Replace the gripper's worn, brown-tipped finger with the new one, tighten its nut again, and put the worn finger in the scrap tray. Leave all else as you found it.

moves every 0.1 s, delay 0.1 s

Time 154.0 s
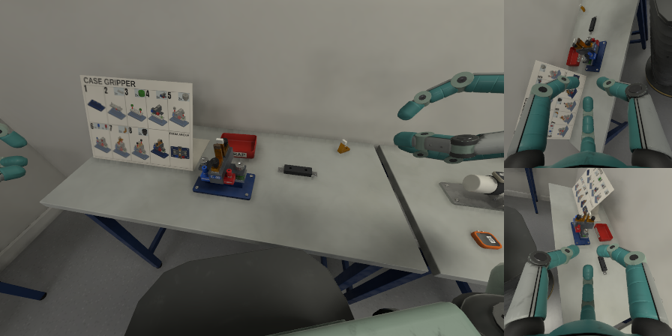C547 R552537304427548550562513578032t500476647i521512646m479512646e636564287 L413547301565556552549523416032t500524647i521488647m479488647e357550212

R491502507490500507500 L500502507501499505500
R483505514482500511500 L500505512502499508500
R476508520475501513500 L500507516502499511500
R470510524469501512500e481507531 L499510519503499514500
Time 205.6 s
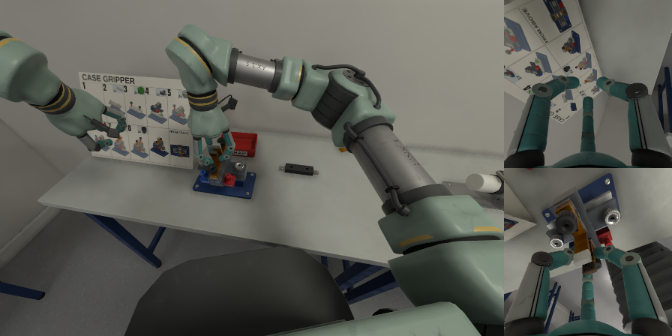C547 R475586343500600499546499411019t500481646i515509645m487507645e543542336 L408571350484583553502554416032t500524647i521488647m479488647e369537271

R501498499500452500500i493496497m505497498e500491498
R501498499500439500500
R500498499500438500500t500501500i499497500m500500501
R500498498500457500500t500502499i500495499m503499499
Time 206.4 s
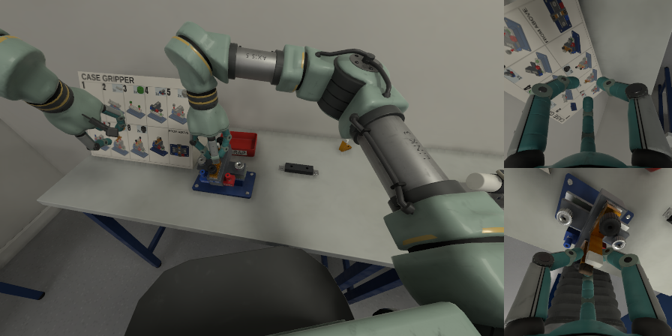C547 R475585343500600500597500477013t500483645i512510645m490505644e544536335 L407570350484583553502554416032t500524647i521488647m479488647e368537271

R500499499500501500500t500503499i497495498
R500499499500505500500t500501499i499498499m501500499
R500499499500513500500t500499500i501501500m499500500
R500499499500531500500t500497500i502501500m498501500e497511502
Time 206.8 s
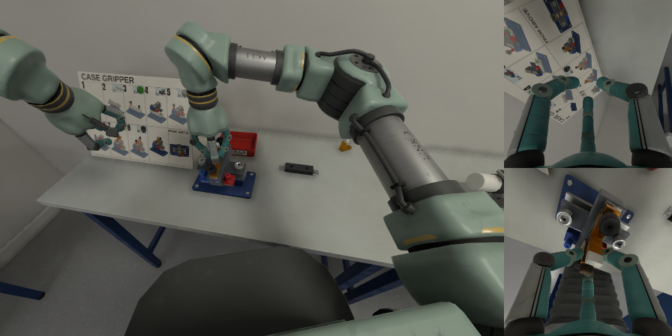C547 R475585343500600500597500474013t500483645i512510645m490506644e544536335 L407570350484583553502554416032t500524647i521488647m479488647e368537270

R501499499500549500500i502501500m498501500
R501500498500561500500
R502499498500561500500t500501500
R501499498500543500500t500501500
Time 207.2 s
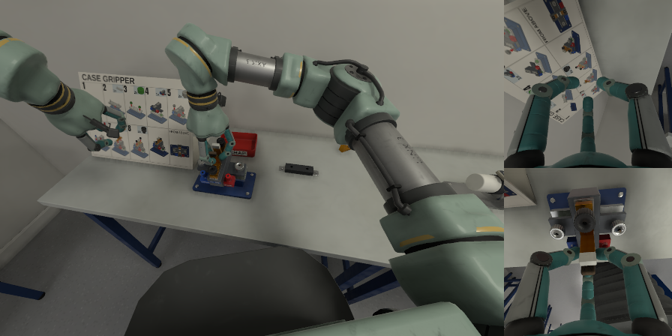C547 R475586343500600500565500424018t500481645i514511645m488507644e543540335 L408571350484583553502554416032t500524647i521488647m479488647e368537270

hold
R502499499500506500500
hold
hold
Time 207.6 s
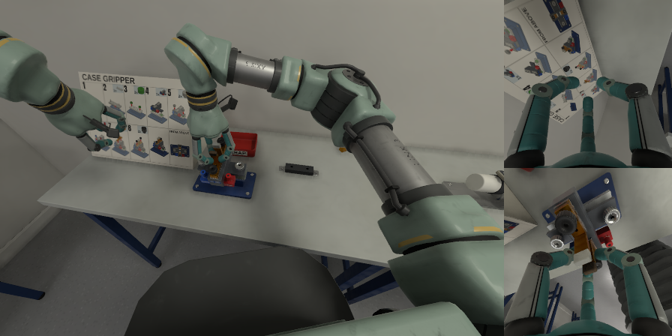C547 R475586343500600500542500409019t500481645i515511645m488507644e543542336 L408571350484583553502554416032t500524647i521488647m479488647e369537270

R502499499500499500500t500502501i500497501m497502503
R502499499500498500500t500501500i500497500m499501501
R502499499500494500500t500504499i496495498m503498499
R502499500500488500500t500506497i493495496m507496496
R502499500500471500500
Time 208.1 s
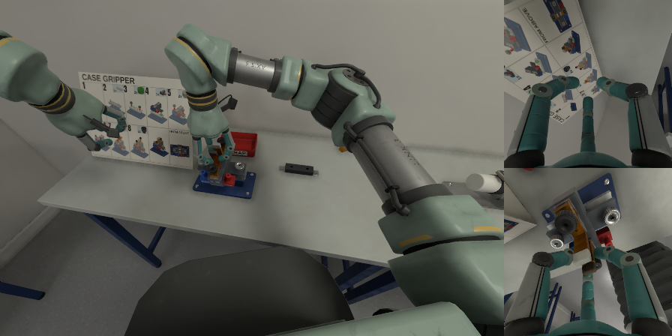C547 R475586343500600500544500410018t500481646i515509646m487507645e543542336 L408571350484583553502554416032t500524647i521488647m479488647e369537271

R502498499500452501500t500505498i494496497m505498498e501493499
R501498498500439501500t500503499i496496498m501500500
R500498498500438501500t500501500i499497500m500500501
R500498498500457500500t500503499i499496499m503499498
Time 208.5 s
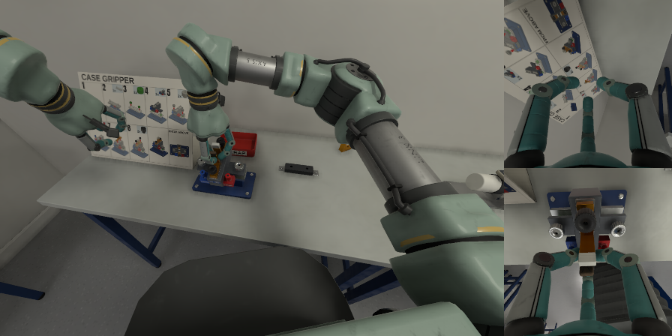C547 R475585343500600500582500442012t500484645i511509644m490505644e544539335 L408571350484583553502554416032t500524647i521488647m479488647e368537270

R501499498500479500500t500503499i500498500m505498498
Ri500495499m504499498
Ri498494498m504499498
Rt500504498i497493497m504498498
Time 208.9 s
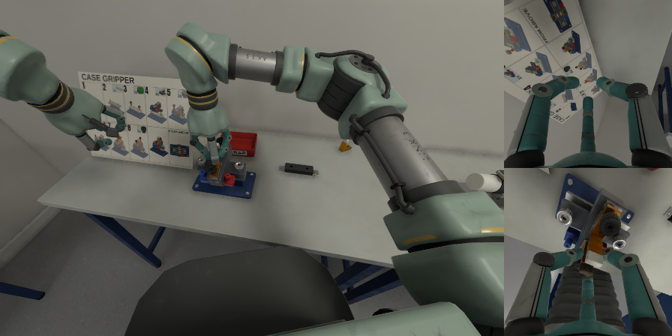C547 R475585343500600500597500477013t500483645i512510645m490505644e544536335 L407571350484583553502554416032t500524647i521488647m479488647e368537271

Rt500503498i497495498m503499498
R500499499500505500500t500501500i499498500m501500500
R500499499500512500500t500499500i501501500m499501500
R500499499500530500500t500497500i502501500m498501500
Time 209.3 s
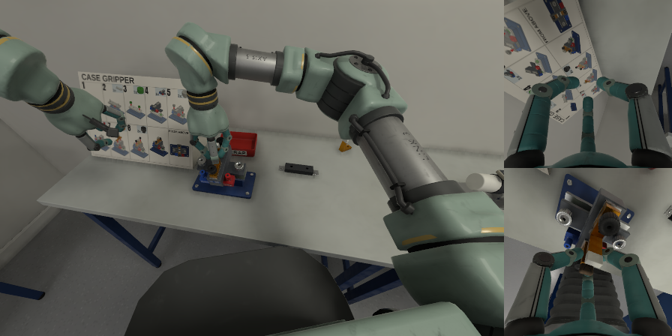C547 R475585343500600500596500473013t500483645i512510645m490505644e544536335 L407571350484583553502554416032t500524647i521488647m479488647e368537271

R501499499500548500500t500497500i502501500m498501500e497513502
R502499499500561500500t500498500
R502499499500561500500
R501499499500543500500
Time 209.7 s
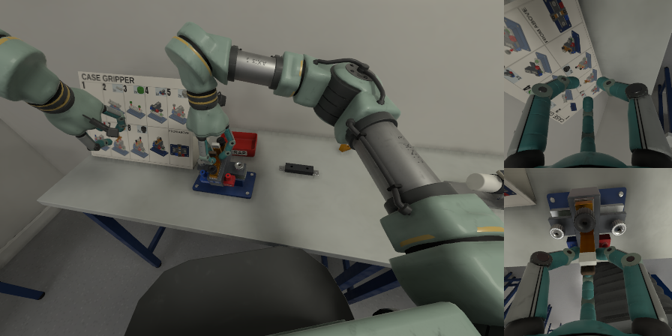C547 R475585343500600499565500424018t500481645i515511645m488506644e544540335 L408571350484583553502554416032t500524647i521488647m479488647e368537270

R501498498500522500500i501500501m497502501
Rt500500501
Rm497502501
hold
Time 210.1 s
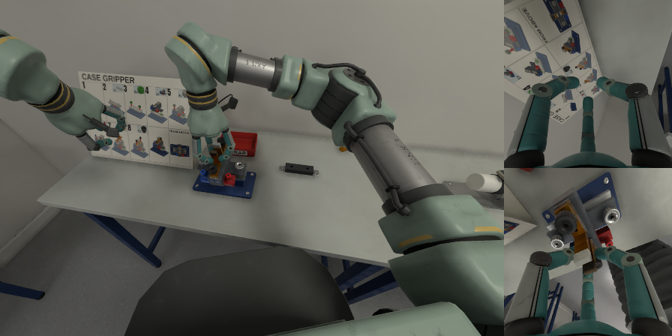C547 R475585343500600500541500409022t500479646i516511646m486508644e543542336 L408571350484583553502554416032t500524647i521488647m479488647e369537271

Rt500502500i499498500m499501502
R502499499500499500500t500502499i499497499m500500501
R502500499500497500500t500506497i494495497m505497498
R502500499500494500500t500508497i492494496m508495496
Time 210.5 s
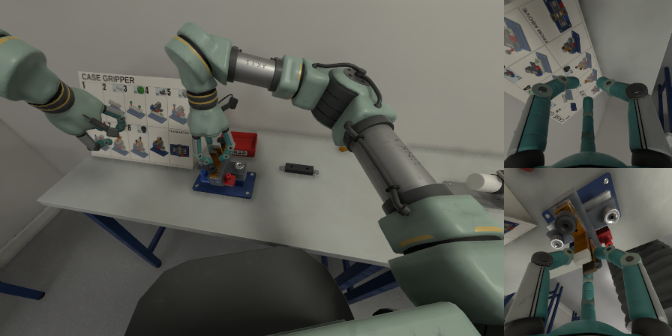C547 R475585343500600500542500409021t500480646i515510646m485509646e543542336 L408571350484583553502554416032t500524647i521488647m479488647e369537271

R502499499501490500500
R502498499501473500500m504498498
R501498499500454500500t500505498i494495497e499494499
R501498499500440500500t500504499i496496498m501500500
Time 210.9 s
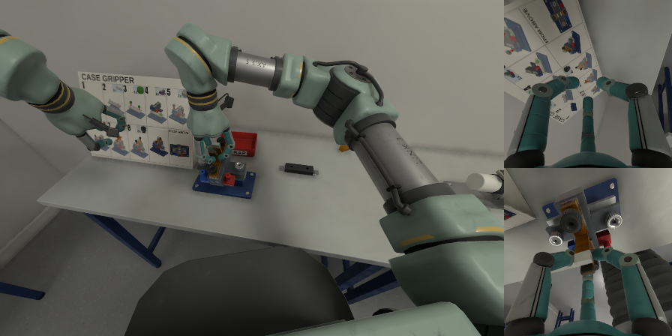C547 R475585343500600500554500416012t500484645i512508645m491505643e543541336 L408571350484583553502554416032t500524647i521488647m479488647e368537270

R500498499500438501500t500502499i499497499m500500501
R500499498500454501500t500503499i499496499m503499499
Rt500504498i498497499m506497497
R501499498500493500500t500504499i498495499m504498498
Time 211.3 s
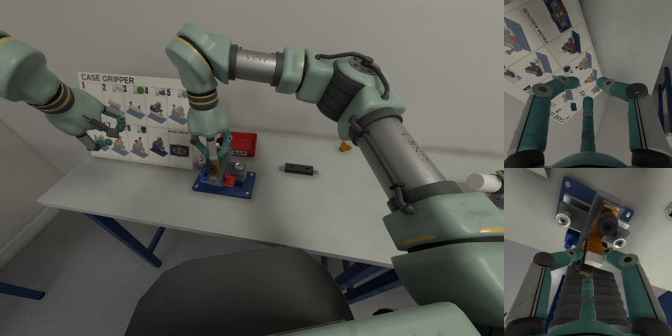C547 R475585343500600500597500474013t500484645i512510645m490506644e544537335 L407571350484583553502554416032t500524647i521488647m479488647e368537270

Rt500504498i497493498
Rt500505498i496493497m504498498
Rt500504498i497494498m503499498
R500499499500504500500t500501499i499498499m501500499
R500499499500511500500t500499500i501500500m499500500
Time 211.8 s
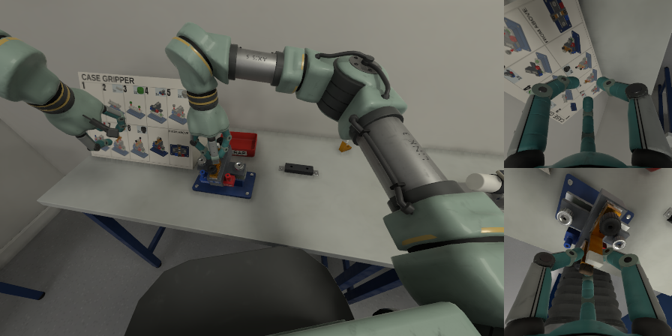C547 R475585343500600500597500477012t500484645i512510645m490505644e544537335 L407571350484583553502554416032t500524647i521488647m479488647e368537270

R500499499500529500500t500498500i502501500m498501500
R501499499500547500500t500497500i503501500m497501500
R501499498500560500500e498515502
R502499498500562500500
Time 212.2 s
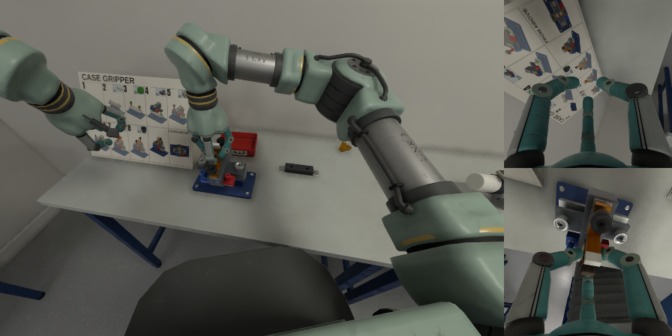C547 R475585343500600500586500449017t500482645i514510645m489506644e544538335 L408571350484583553502554416032t500524647i521488647m479488647e368537270

R501499498500545500500
R501499499500524500500t500499501m498502501
Ri501500501m497502502
hold
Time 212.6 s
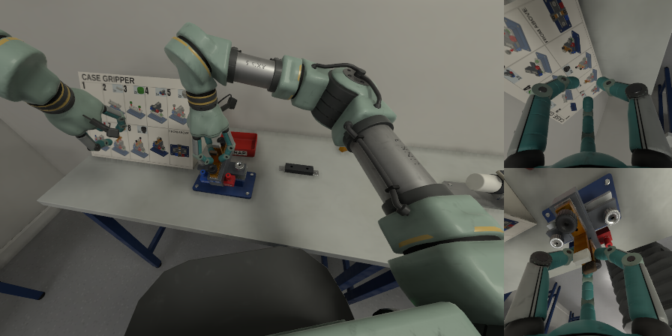C547 R475585343500600500543500410020t500480645i515511645m487507644e543542336 L408571350484583553502554416032t500524647i521488647m479488647e368537270

Rm498501501
hold
hold
R502499499500499500500i501499500m499501501
R502499499500497500500t500503499i497496498m503499499
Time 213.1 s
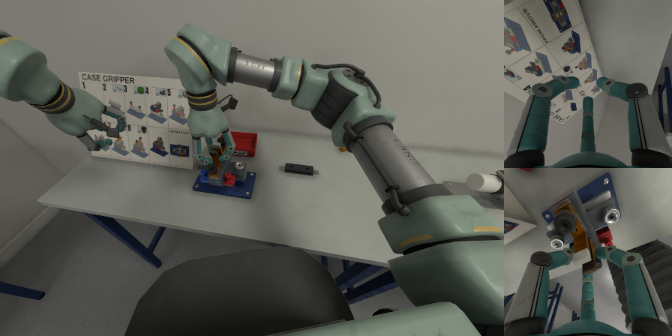C547 R475585343500600500542500409023t500480646i516511646m484508645e543542336 L408571350484583553502554416032t500524647i521488647m479488647e369537271

R502499499500494500500t500507497i493494496m507497497
R502499499500489500500i492495496m508496496
R502499499500471501500m506497497
R502498499500452501500e501492499
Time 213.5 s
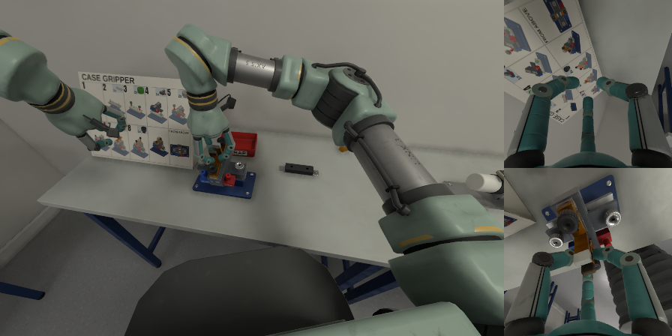C547 R475586343500600499550499414013t500483644i513508644m490505643e543541336 L408571350484583553502554416032t500524647i521488647m479488647e369537270

R501498499500439500500i496496498m502499500
R500498498500439500500t500501500i500497500m499501501
R500498498500457500500m502500500
R501499498500478501500t500503499m504499498
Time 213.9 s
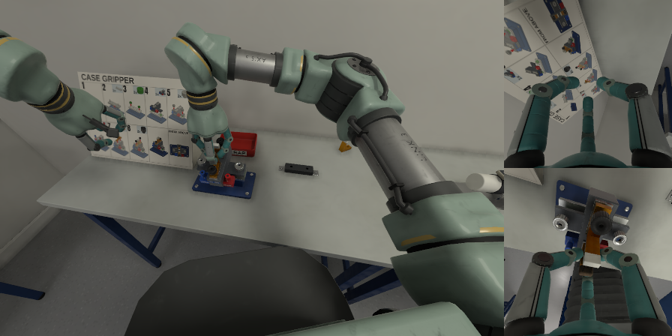C547 R475585343500600500594499467014t500483645i512509644m489506644e544537335 L407571350484583553502554416032t500524647i521488647m479488647e368537270

R501499499t500503499i499496499m501500499
Ri498494498
Rt500504499i497493498m501499500
R500499499500501500500t500503499i497495498m502499499
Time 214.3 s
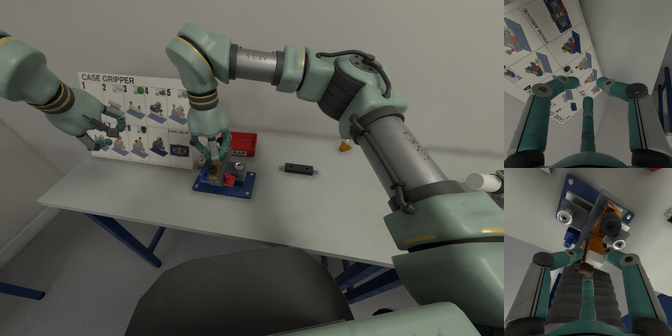C547 R475585343500600500597500477014t500483645i512510644m490506643e544536335 L407571350484583553502554416032t500524647i521488647m479488647e368537270

R500499499500505500500t500501500i499498500m501500500
R500499499500513500500t500499500i501501500m499501500
R500499499500531500500t500497500i502501500m498501500e495511502
R501499498500549500500t500498500
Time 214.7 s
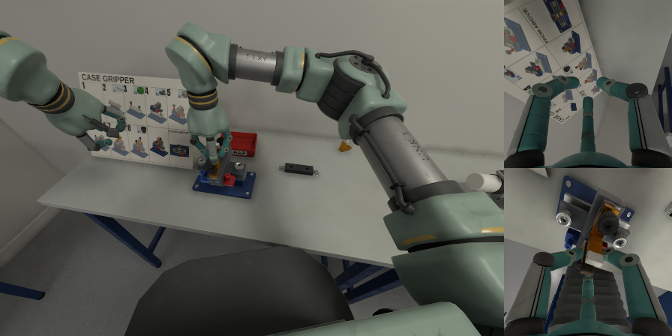C547 R475585343500600500595500468015t500483645i513510645m489506643e544536335 L407571350484583553502554416032t500524647i521488647m479488647e368537270

R501499498500561500500
R502499498500561500500
R501499499500543500500
Ri500499500m498501500
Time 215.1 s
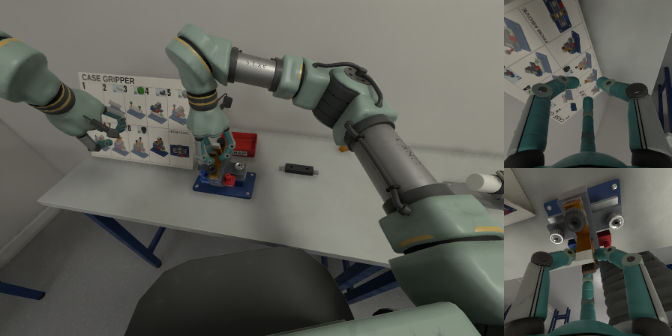C547 R475586343500600500551500414018t500481645i514511645m488507643e543541336 L408571350484583553502554416032t500524647i521488647m479488647e368537270

R501499499500506500500t500499500i501500500m497502501
hold
hold
R503499500500499500500t500501502i501498502m499501503
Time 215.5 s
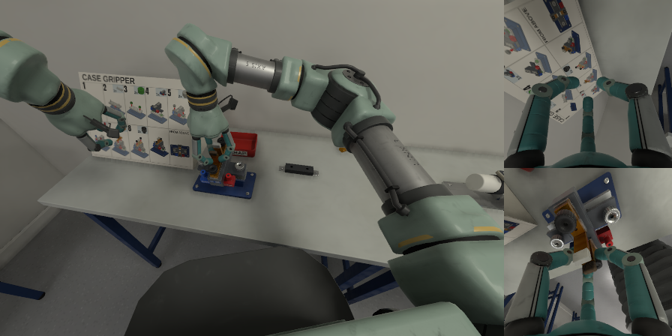C547 R475586343500600500542500409021t500480645i515511645m486508644e543542336 L408571350484583553502554416032t500524647i521488647m479488647e369537271

R503499500500497500500t500500501i501498500m499501501
R502499499500494500500t500504499i496496499m504498499
R502499499500489500500t500508497i491494496m508495496
R502499499500471500500m508496497
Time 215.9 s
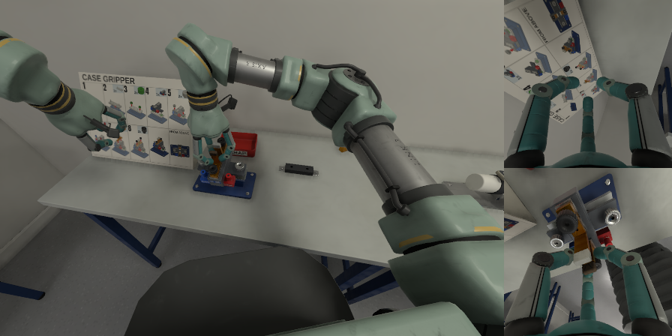C547 R475586343500600500546500411018t500482646i515509645m486508645e543542336 L408571350484583553502554416032t500524647i521488647m479488647e369537271

R502499499500452500500
R501498499500439500500i494495497e500490498
R500498498500439500500t500502499i499496499m501500500
R500499497500457500500m504499498
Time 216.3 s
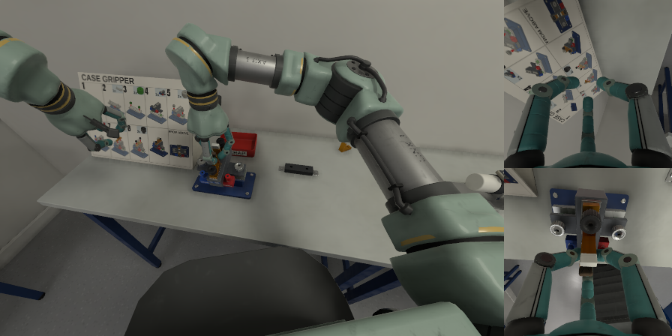C547 R475585344500600500587500450012t500485645i510507644m488506644e544538335 L408571350484583553502554416032t500524647i521488647m479488647e368537270

R500499497500478500500t500504499m507498497
Rt500505498i498494499m506497497
Rt500506498i497493498
Ri496492498
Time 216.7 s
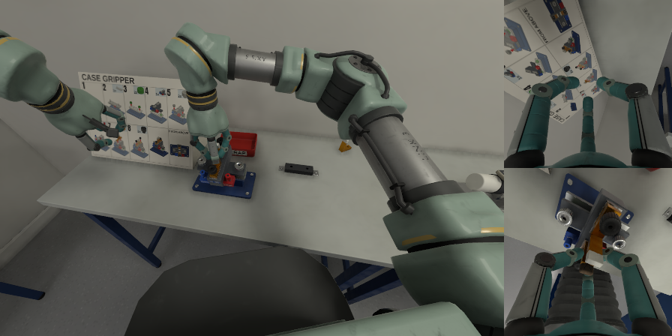C547 R475585343501600500597499477012t500484646i512510645m491505644e544536335 L407571350484583553502554416032t500524647i521488647m479488647e368537271

Rt500504498i497494498m503498498
R501499499500505501500t500501499i499498499m501499499
R500499499500513501500t500499500i501500500m499500500
R501499499500531500500t500498500i502501500m498501500
R501499499500548500500t500496500i503502500m497502500
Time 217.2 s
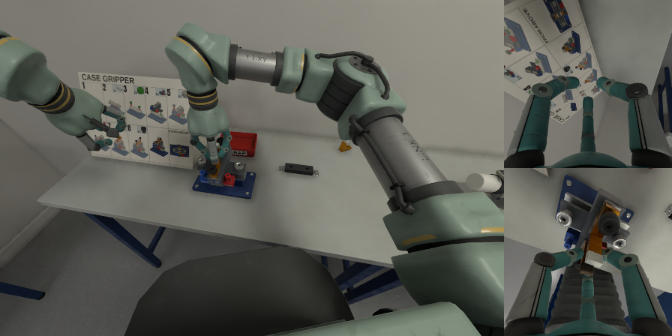C547 R475585343500600500596500471013t500484646i512510645m490505644e544537335 L407571350484583553502554416032t500524647i521488647m479488647e368537270

R501499498500561500500t500497500
R501499498500561500500e496516502
R501499498500543500500
R502499499500521500500t500499500i501500500m497502501
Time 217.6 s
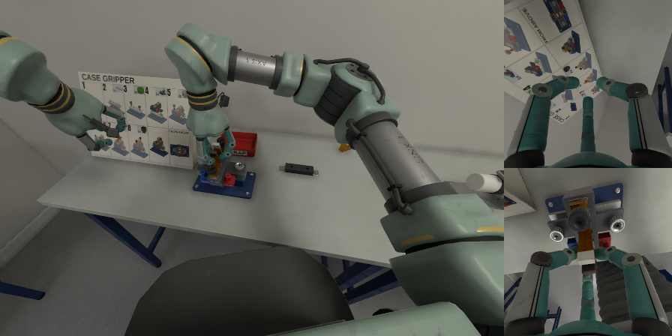C547 R475585343500600500558500418020t500480646i515511645m487507644e543540336 L408571350484583553502554416032t500524647i521488647m479488647e368537270

Ri502500501
R502499499500501500500
Rt500500501
Rm499501501
Rt500502501i499497501m500501502
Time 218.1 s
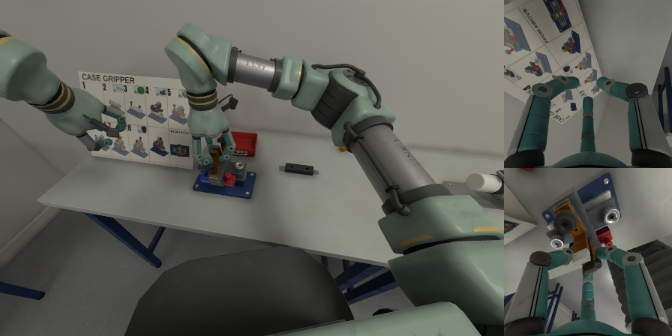C547 R475585343500600500542500409023t500479647i517512646m485508645e543542336 L408571350484583553502554416032t500524647i521488647m479488647e369537271

R502499500500499500500t500502499i499498500m500501501
R502499500500498500500t500506498i494495498m504498499
R502499499500495500500t500508496i490494495m508495496
R502499499500489500500t500508497
R502499499500470500500
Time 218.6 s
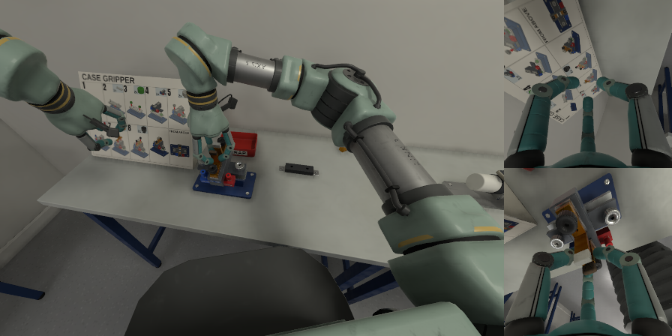C547 R475585343500600500544500410016t500483645i514509645m488507644e543542336 L408571350484583553502554416032t500524647i521488647m479488647e369537271

R501498499500452501500
R501498498500439501500
R501498498500439501500t500502500i500496500m500500501e502489498
R500498497500456500500t500503499i500494499m504500499
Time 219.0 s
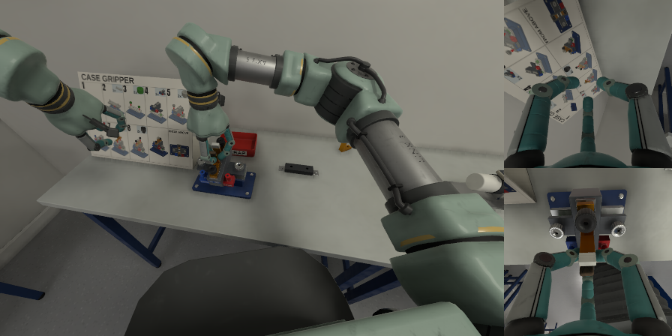C547 R475585343500600500581500442012t500484645i511509644m489505643e544538335 L408571350484583553502554416032t500524647i521488647m479488647e368537270

Rt500504498i499496499m507499497
Rt500506497i497494497
Rt500505498m504498498
Rt500506498i495492497
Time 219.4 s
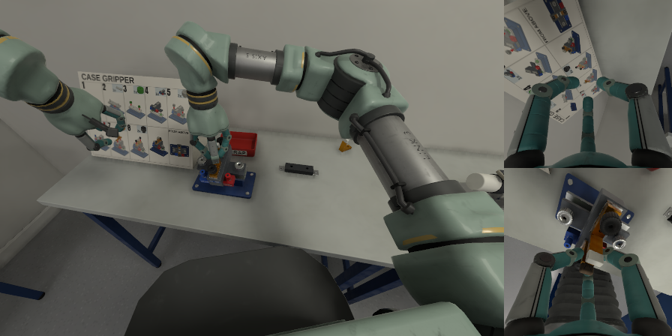C547 R475585343500600500597500477012t500484645i512509645m491505643e544536335 L407570350484583553502554416032t500524647i521488647m479488647e368537270

Rt500504499i496494498m503499499
R501499499500505500500t500501500i499498500m501500500
R501499499500512500500t500499500i501500500m499501500
R501499499500531500500t500498500i502501500m498501500
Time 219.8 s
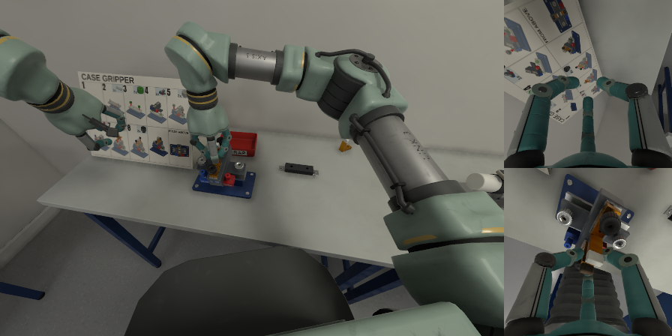C547 R475585343500600500596500473013t500484646i513510645m491506644e544536335 L407571350484583553502554416032t500524647i521488647m479488647e368537270

R501499499500548500500t500497500i502501500e498512502
R501499499500561500500m498501500
R501499498500561500500
R501499499500543500500t500500499i500501499
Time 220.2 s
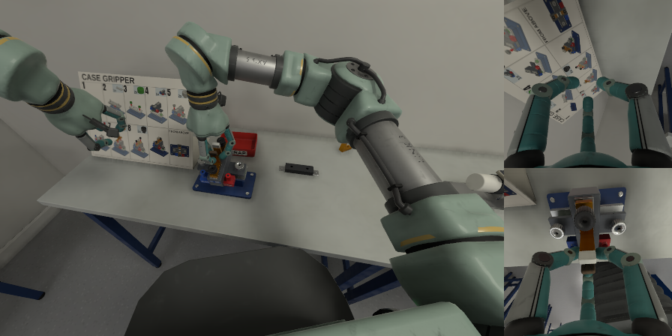C547 R475585343500600500565500424018t500481646i515511646m489507644e544539335 L408571350484583553502554416032t500524647i521488647m479488647e368537270

Rt500499500i501500500m497502501
R502499499500506500500m497502501
hold
hold
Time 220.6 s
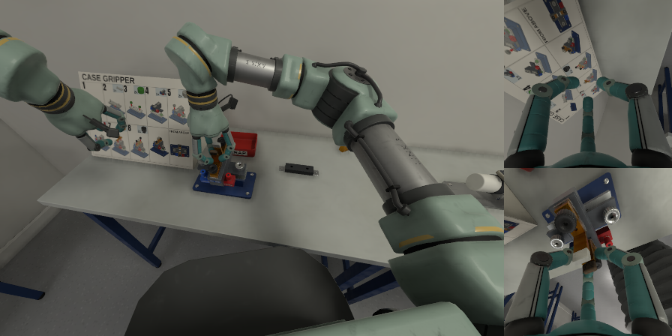C547 R475585343500600499542500409021t500480646i516511645m487508644e543541336 L408571350484583553502554416032t500524647i521488647m479488647e369537270

R502499499500499500500t500503501i499498501m499500502
R502499499500498500500t500501500i500498500m499500501
R502499499500494500500t500505498i495496498m504498499
R502499499500488500500t500508497i491494496m508495497
R502499499500471500500m508496496e500497499
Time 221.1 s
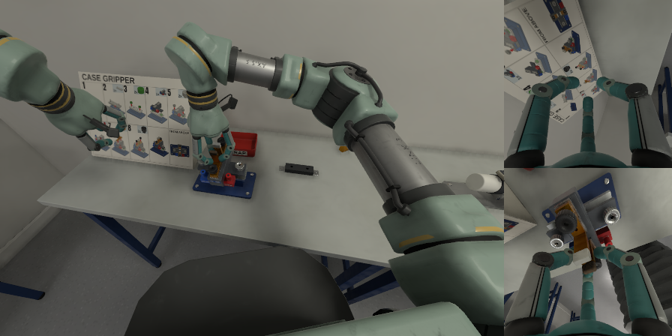C547 R475585343500600500544500410020t500481646i516509646m486508645e543541336 L408571350484583553502554416032t500524647i521488647m479488647e369537271

R502499499500452500500
R501498499500439501500t500505498i494495497m503498499
R500498498500439501500t500503499i499496499m501500500
R500498497500457500500t500504499i499495499m504499499
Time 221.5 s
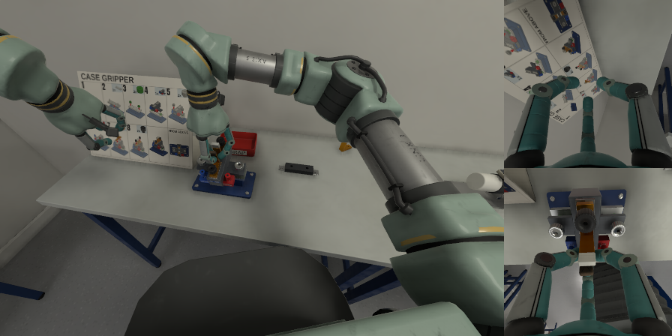C547 R475585343500600500582500442012t500484645i511509644m489505644e544538335 L408570350484583553502554416032t500524647i521488647m479488647e368536270

R500499497500478500500t500505498m507498497
Ri497494498
Ri497494498m503499499
Rt500503499i499494499m501500500
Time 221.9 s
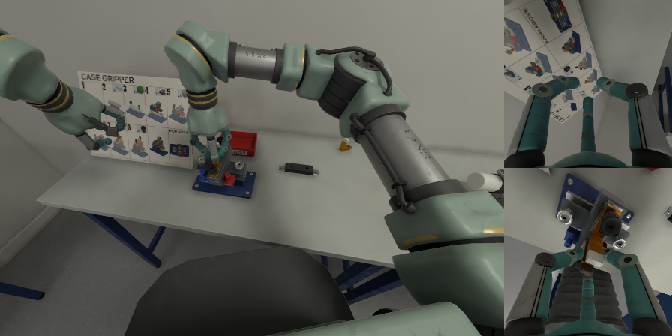C547 R475585343500600500597500477012t500484646i512509645m491505644e544535335 L407570350484583553502554416032t500524647i521488647m479488647e368537270

R501499499500501500500t500502499i500496499m500501500
R501499499500505500500t500501500i500499500m501500500
R500499499500513500500t500499500i501500500m500500499e498506501
R500499499500531500500t500498500i502501500m499501500
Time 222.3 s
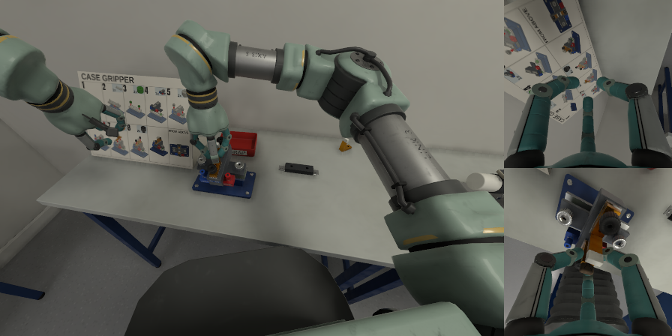C547 R475585343500600500596500474013t500484646i513510645m490506644e544535335 L407570350484583553502554416032t500524647i521488647m479488647e368537270

R501499499500549500500t500496500i503501500m497501500
R501500499500561500500i502502500e496517503
R502500498500561500500t500498500m498501500
R501499498500543500500
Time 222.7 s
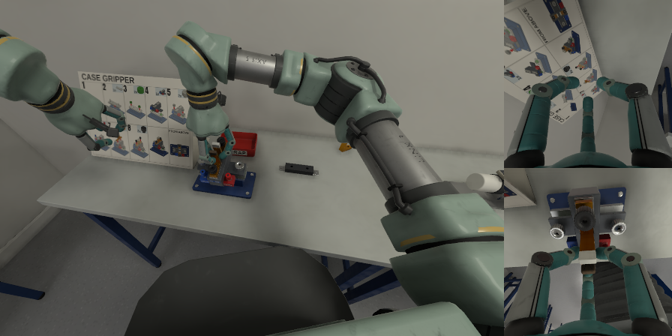C547 R475585343500600500565500424020t500480646i516511646m488507644e544539335 L408571350484583553502554416032t500524647i521488647m479488647e368537270

Rt500499500i501500500m496503501
hold
hold
hold
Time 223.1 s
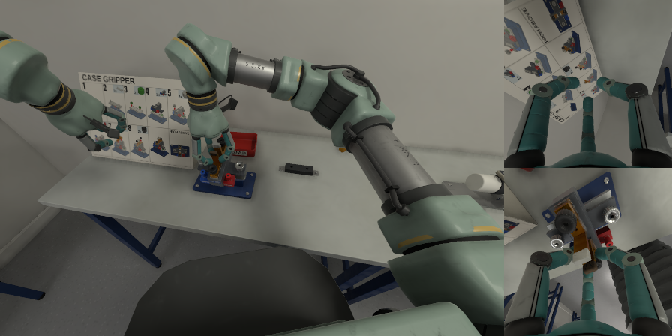C547 R475586343500600499542500409023t500479646i516511646m485509645e543542336 L408571350484583553502554416032t500524647i521488647m479488647e368537270

Rt500503501i499497501m500500502
R503499499501498500500t500502500i499498500m500500501
R503499499501495500500t500505498i495495497m505497498
R502499499500488500500t500509497i491494496m509495496
R502499499500471500500t500508497
R502499499500452500500
